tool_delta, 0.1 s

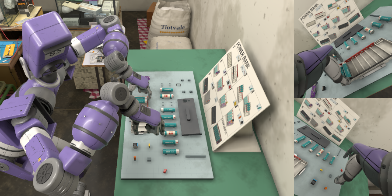R 2 749 632, 0 100 -1, 100 0 0, 51, tips 15 2 124, 15 92 126, 6 44 75, -10 41 66. L -37 862 930, 0 100 0, -100 0 0, 44, tips 15 -5 124, 15 -84 125, 6 -44 65, -10 -41 59. Base. Camera 911, -1 68 73, 100 1 0

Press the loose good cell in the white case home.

R500500500t500500501i500500500m500500500r500500500 L500500494500500500482t501486500i501514499m500500504r500500503 B500500500
